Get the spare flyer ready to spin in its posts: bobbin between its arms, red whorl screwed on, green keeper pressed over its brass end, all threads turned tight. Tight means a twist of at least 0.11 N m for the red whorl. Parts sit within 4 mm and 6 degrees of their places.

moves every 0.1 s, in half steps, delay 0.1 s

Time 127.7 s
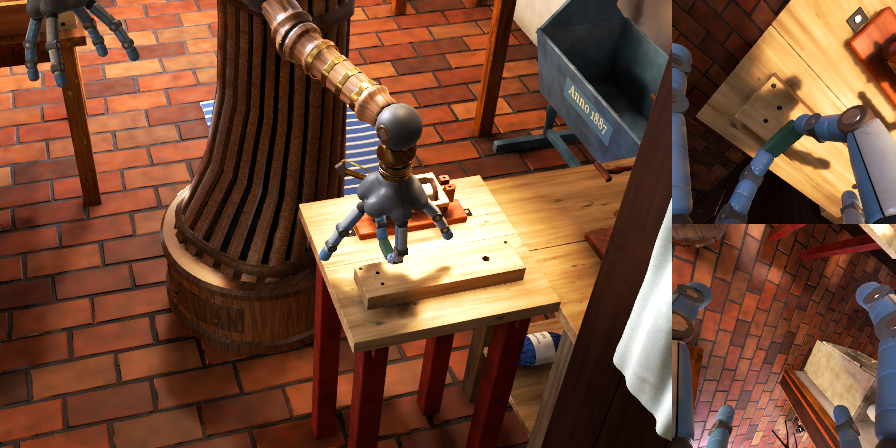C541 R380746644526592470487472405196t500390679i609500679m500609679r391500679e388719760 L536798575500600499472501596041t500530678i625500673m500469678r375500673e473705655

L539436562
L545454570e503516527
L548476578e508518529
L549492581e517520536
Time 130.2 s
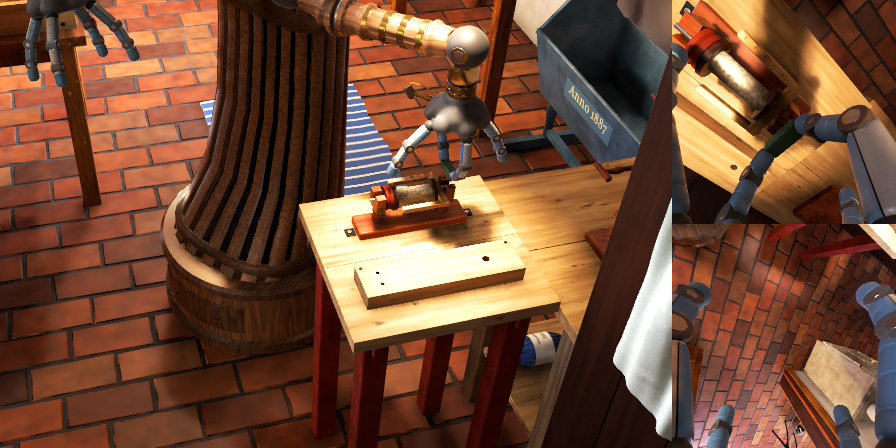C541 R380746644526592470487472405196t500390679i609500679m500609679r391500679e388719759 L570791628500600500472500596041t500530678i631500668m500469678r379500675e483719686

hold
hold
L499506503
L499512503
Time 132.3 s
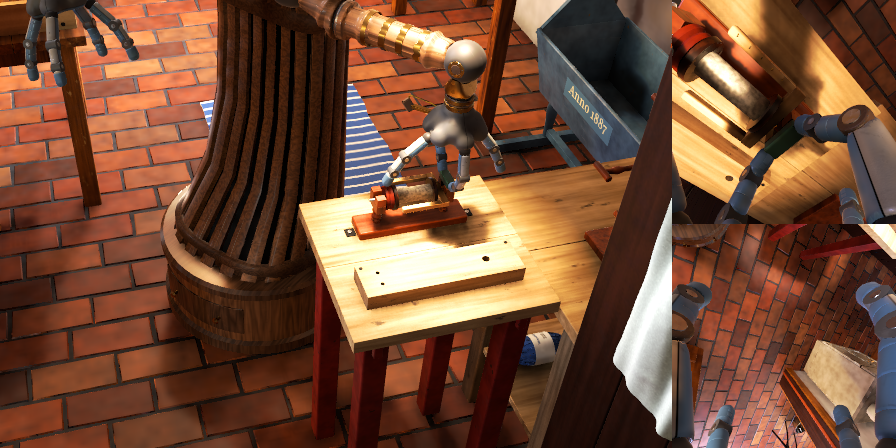C541 R380746644526592470487472405196t500390679i609500679m500609679r391500679e388719759 L570799628500600500472500596041t500530677i637500662m500469677r379500675e484719687

Li503500498
hold
L499508503
L499500503
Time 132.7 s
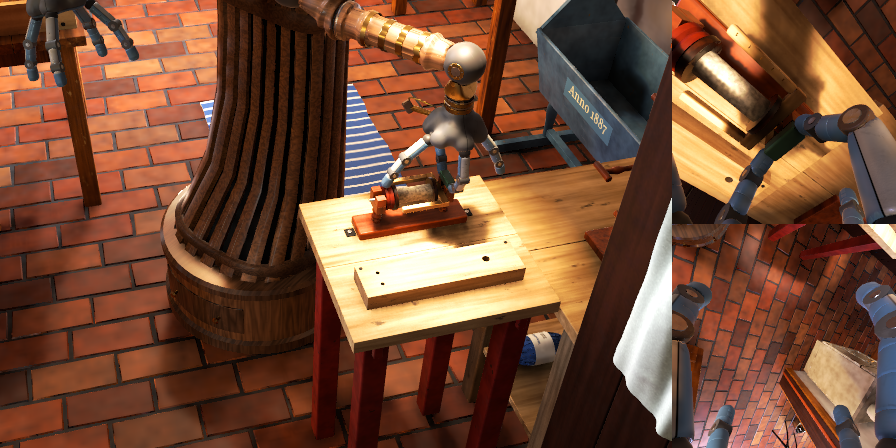C541 R380746644526592470487472405196t500390679i609500679m500609679r391500679e388719759 L570800628500600500472500596041t500530678i639500661m500470676r379500675e485719687

L499494503
L500490504
L500490504
hold
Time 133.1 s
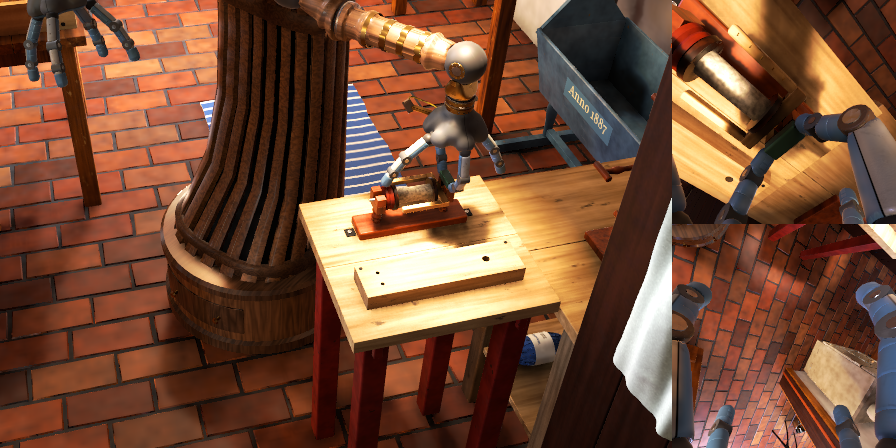C541 R380746644526592470487472405196t500390679i609500679m500609679r391500679e388719759 L570799628500600500472500596041t500531678i640500661m500470677r379500675e484720687

hold
hold
L499492503t500481491m500526486
Lt500494497m500510496
Lt500501500m500499500
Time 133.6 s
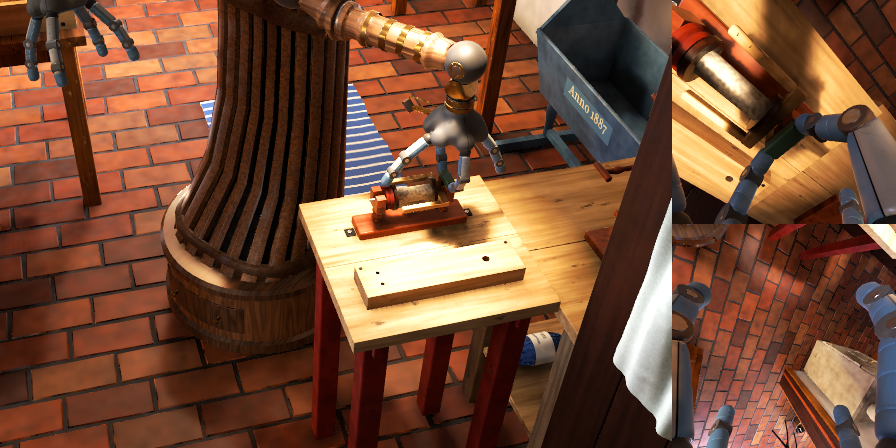C541 R380746644526592470487472405196t500390679i609500679m500609679r391500679e388719759 L570799628500600500472500596042t500531678i640500661m500470677r379500675e484719687

L499490503m500499500
L500476504t500501499m500498499
L498462505t500502499m500498499e492498490
L493444509499500498500t500506500i501500500m500494500r495500498
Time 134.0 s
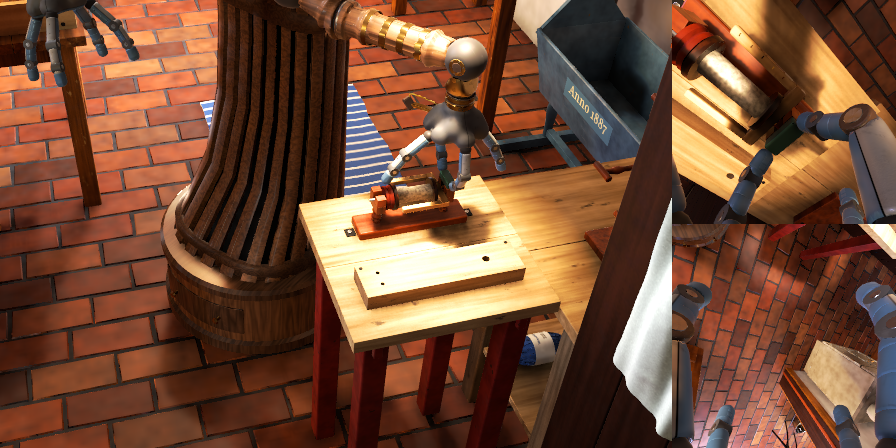C541 R380746644526592470487472405196t500390679i609500679m500609679r391500679e388719759 L570797628500600500472500596046t500533678i640500661m500468678r379500675e484719687

L486432514496498495500t500512501i502500499m500488502r486500491
L479430522491500493500t500516501i501500500m500483502r485500490e427484476
L470436532490500491500t500518500i501500500m500481501r484500488e405474464
L464436539488500488500t500512500i501500500r488500491
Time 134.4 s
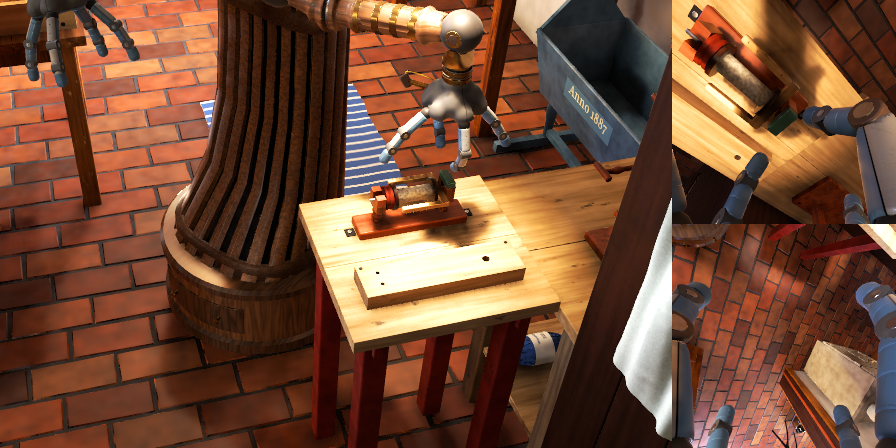C541 R380746644526592470487472405196t500390679i609500679m500609679r391500679e388719759 L567783630504600495472505596068t500545679i642500660m500457679r368500668e474718685

L459428547485500485500i502500499m500492500r491500493
L455422553482500484500i503500498
L455424553482498484500i503500498r498500498
L461432547486498486500
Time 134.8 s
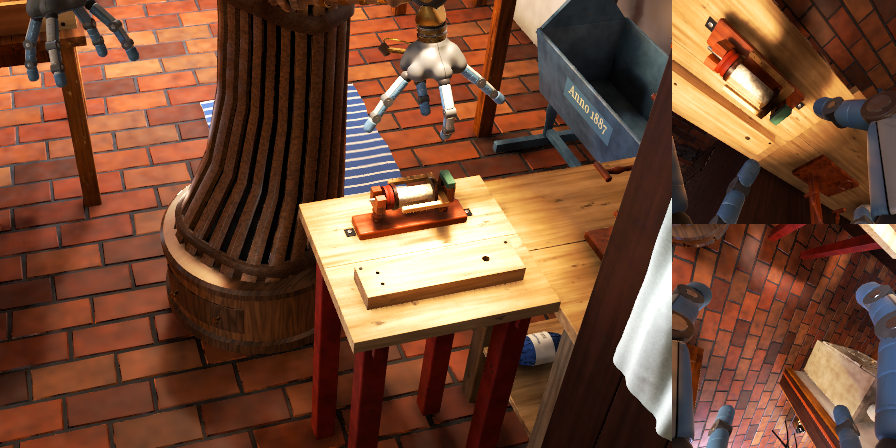C541 R380746644526592470487472405196t500390679i609500679m500609679r391500679e388719759 L559768639515597483474520594094t500557679i644500659m500444679r355500658e450710682

L473450535492500490500
L485470521495500493500
L493488509
hold
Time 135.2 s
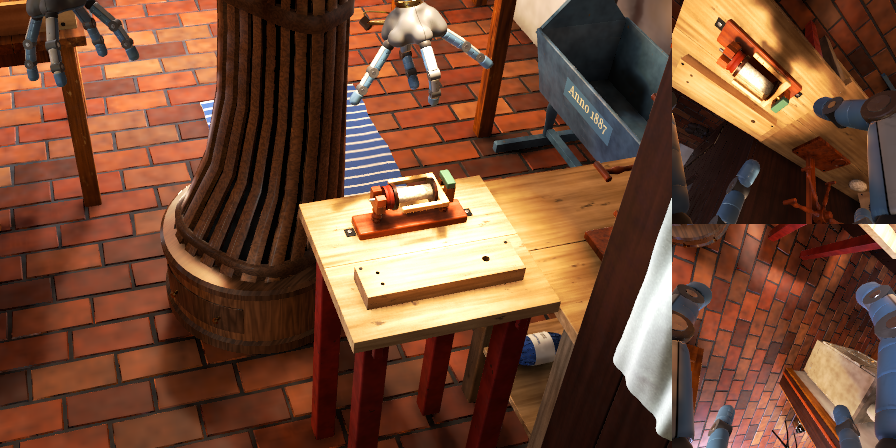C541 R380746644526592470487472405196t500390679i609500679m500609679r391500679e388719759 L553756646523594475476531592094t500557679i646500657m500443679r354500658e436702684

hold
hold
hold
hold
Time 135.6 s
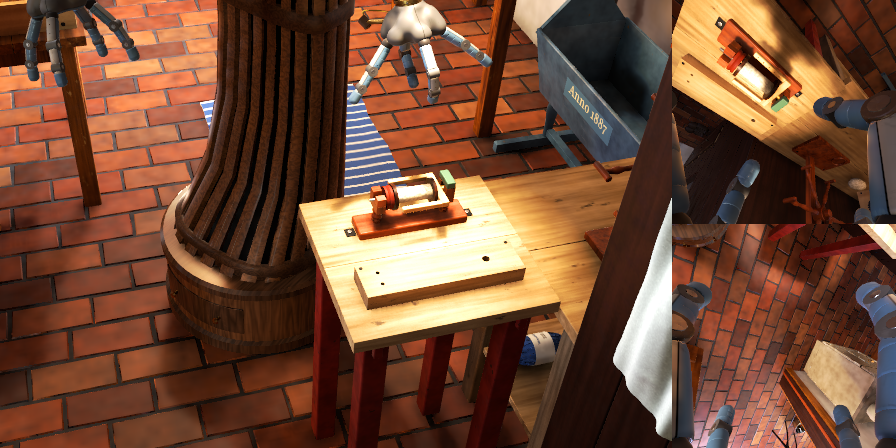C541 R380746644526592470487472405196t500390679i609500679m500609679r391500679e388719759 L553756646523594475476530592094t500557679i646500657m500443679r354500658e436703684

hold
hold
hold
hold
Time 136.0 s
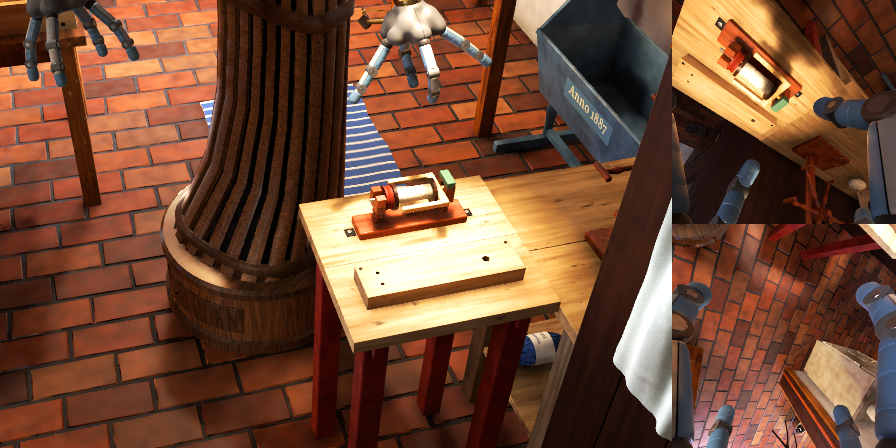C541 R380746644526592470487472405196t500390679i609500679m500609679r391500679e388719759 L553756646523594475476530592094t500557679i646500657m500443679r354500658e436703684

hold
hold
hold
hold
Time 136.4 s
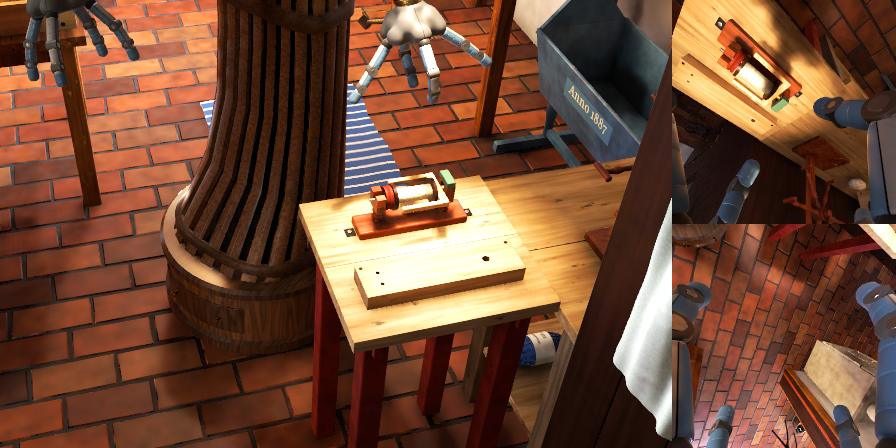C541 R380746644526592470487472405196t500390679i609500679m500609679r391500679e388719759 L553756646523594475476530592094t500557679i646500657m500443679r354500658e436703684

done
